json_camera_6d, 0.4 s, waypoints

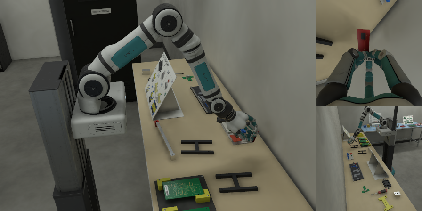R 419 129 1381, 72 56 42, 70 -53 -48, 16, tips 0 -13 145, 11 -4 146, 12 18 146, -8 11 147, -22 -8 146. Base. Camera 977, -5 -87 -50
{"arm": {"position": [0.419, 0.129, 1.381], "rotation": [0.045, -0.635, 0.771, 0.697, -0.533, -0.480], "gripper": 0.016, "thumb": [0.000, -0.013, 0.145], "index": [0.011, -0.004, 0.146], "middle": [0.012, 0.018, 0.146], "ring": [-0.008, 0.011, 0.147], "little": [-0.022, -0.008, 0.146]}, "base": [0.000, 0.000, 0.000]}

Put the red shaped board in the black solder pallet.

{"arm": {"position": [0.419, 0.129, 1.382], "rotation": [0.045, -0.635, 0.771, 0.697, -0.533, -0.480], "gripper": 0.001, "thumb": [-0.001, -0.006, 0.141], "index": [-0.001, 0.004, 0.138], "middle": [0.004, 0.007, 0.139], "ring": [0.003, -0.004, 0.136], "little": [-0.007, -0.001, 0.138]}, "base": [-0.032, 0.084, -0.002]}
